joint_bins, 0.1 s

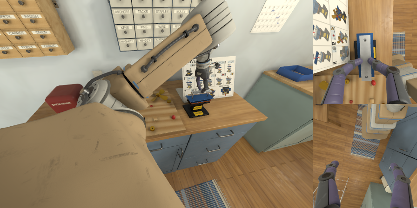R joints 134 27 -94 120 -83 41 95, 295 -182 255, 0 0 -100, 0 100 0, 126, tips 0 -74 146, 0 74 147. L joints 121 -1 120 73 70 22 -83, 507 426 174, 25 -6 -97, -22 -98 1, 11, tips 0 15 145, 0 -13 146. Torso joints 540. Base. Head 65 42. Camera 55 77 521, 31 67 -67, 91 -42 0

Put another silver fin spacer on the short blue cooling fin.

129 128 128 127 128 129 128 255 128 128 128 128 128 128 128 130 135 130 120 129 123 0 128 128 128 128 128 128 127 128 128 128 128 128
